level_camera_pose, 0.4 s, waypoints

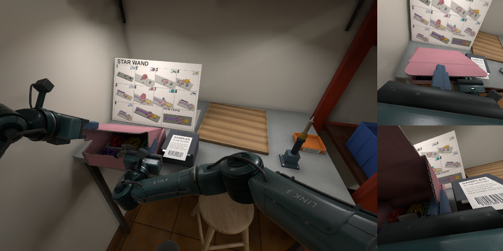R -126 425 445, 16 3 99, 99 4 -17, 2. L -278 302 389, 24 60 76, 95 1 -30, 0. Base. Head -6 38. Camera 1327, 0 61 79, 100 0 0
R468606361516503599599504483002 L431576347524560576595501470000 B500500500 E500500

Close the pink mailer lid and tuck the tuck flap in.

R469607361517505598598503483000 L430584345526554580595500470000 E501500
